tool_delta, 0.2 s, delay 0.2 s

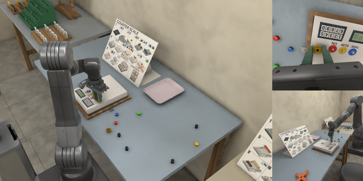R -222 970 1058, 0 100 0, -77 0 64, 24. Base. Camera 1050, -1 65 76, 100 1 0

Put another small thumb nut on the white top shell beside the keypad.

R500499505500500558476 B500500500
